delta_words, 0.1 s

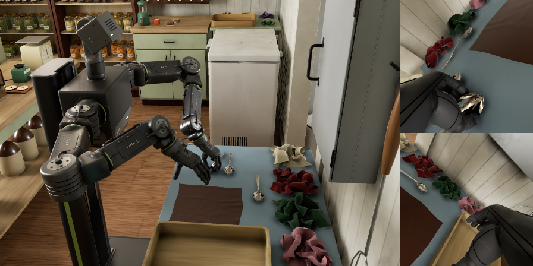R -47 692 1000, 0 100 0, 99 0 -13, 81, tips 13 -10 103, 18 89 104, 3 90 105, -11 90 102, -24 88 86. L 22 903 1372, -1 100 0, -91 -1 42, 17, tips 13 -26 103, 20 -56 104, 5 -56 104, -8 -33 51, -17 -33 46. Base. Camera 1675, -1 47 88, 100 3 0

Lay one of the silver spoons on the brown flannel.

R right 0 L right 0 open 4t500503501i500498501m500498501r500499499l500499499 B500500500
